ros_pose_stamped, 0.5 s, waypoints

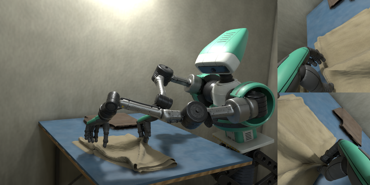R 521 26 838, -1 0 -100, 43 -90 0, 1, tips 16 33 124, 22 50 125, 4 50 126, -13 47 122, -27 49 109. L 732 88 852, 1 1 -100, -41 91 1, 62, tips 15 -8 124, 21 -85 126, 4 -85 125, -13 -86 122, -28 -88 109. Base. Camera 910 1335 1270, -26 -95 -15, -97 25 5
right_pose: {position: {x: 0.5212, y: 0.0259, z: 0.8380}, orientation: {x: 0.975, y: 0.222, z: -0.005, w: 0.000}}
right_gripper: {position: 0.0014}
right_thumb: {thumb_x: 0.0156, thumb_y: 0.0333, thumb_z: 0.1240}
right_index: {index_x: 0.0219, index_y: 0.0496, index_z: 0.1255}
right_middle: {middle_x: 0.0038, middle_y: 0.0497, middle_z: 0.1263}
right_ring: {ring_x: -0.0126, ring_y: 0.0466, ring_z: 0.1218}
right_little: {little_x: -0.0271, little_y: 0.0487, little_z: 0.1093}
left_pose: {position: {x: 0.7323, y: 0.0877, z: 0.8524}, orientation: {x: -0.208, y: 0.978, z: 0.005, w: 0.008}}
left_gripper: {position: 0.0619}
left_thumb: {thumb_x: 0.0152, thumb_y: -0.0081, thumb_z: 0.1241}
left_index: {index_x: 0.0207, index_y: -0.0847, index_z: 0.1255}
left_middle: {middle_x: 0.0041, middle_y: -0.0853, middle_z: 0.1251}
left_ring: {ring_x: -0.0125, ring_y: -0.0859, ring_z: 0.1219}
left_little: {little_x: -0.0279, little_y: -0.0879, little_z: 0.1094}
base: {forward: 0.0000, left: 0.0000, turn_left: 0.000}

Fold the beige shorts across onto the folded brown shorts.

right_pose: {position: {x: 0.5208, y: 0.0257, z: 0.8380}, orientation: {x: 0.975, y: 0.222, z: -0.005, w: 0.000}}
right_gripper: {position: 0.0000}
right_thumb: {thumb_x: 0.0192, thumb_y: 0.0691, thumb_z: 0.1068}
right_index: {index_x: 0.0180, index_y: 0.0278, index_z: 0.1145}
right_middle: {middle_x: 0.0050, middle_y: 0.0374, middle_z: 0.1195}
right_ring: {ring_x: -0.0126, ring_y: 0.0472, ring_z: 0.1217}
right_little: {little_x: -0.0275, little_y: 0.0494, little_z: 0.1093}
left_pose: {position: {x: 0.7209, y: 0.0847, z: 0.8458}, orientation: {x: -0.197, y: 0.980, z: 0.002, w: -0.003}}
left_gripper: {position: 0.0618}
left_thumb: {thumb_x: 0.0153, thumb_y: -0.0081, thumb_z: 0.1241}
left_index: {index_x: 0.0206, index_y: -0.0848, index_z: 0.1255}
left_ring: {ring_x: -0.0125, ring_y: -0.0861, ring_z: 0.1219}
left_little: {little_x: -0.0278, little_y: -0.0878, little_z: 0.1094}
base: {forward: 0.0000, left: 0.0002, turn_left: 0.000}
